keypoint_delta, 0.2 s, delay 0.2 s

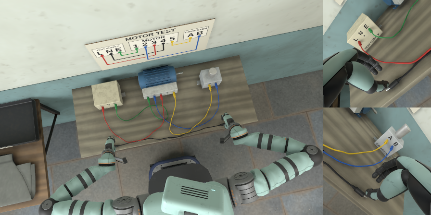R 295 1412 213, 0 100 0, -19 0 98, 26, tips 12 20 104, 18 59 105, 3 58 105. L -291 1416 94, 0 100 0, 21 0 -98, 25, tips 13 -21 105, 18 -58 105, 3 -59 105. Base. Camera 1485, -3 98 21, 100 3 0

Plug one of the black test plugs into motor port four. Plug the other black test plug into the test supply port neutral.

R501516500502499495500499504t500500500i500500500m500501500 L501513500500500495498501504t500500500i500500500m500500500 B500500500
